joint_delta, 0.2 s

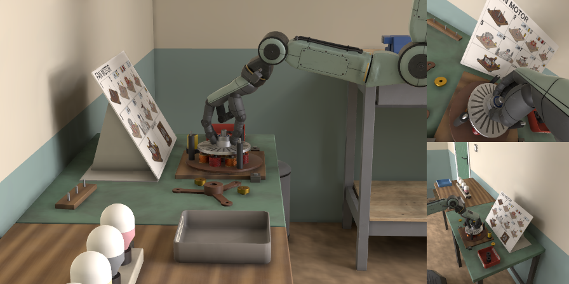R joints 10 -1 103 -8 -65 13, 566 -89 79, 0 0 -100, 93 -36 0, 30, tips 20 32 149, 31 81 150, 8 80 150, -14 51 67. Torso joints 772. Base. Camera 529 1663 511, 4 -97 -25, -100 -4 -1

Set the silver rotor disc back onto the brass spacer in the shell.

R500500499500501500486t500505499i500497499m500498499r500500500 B500500500
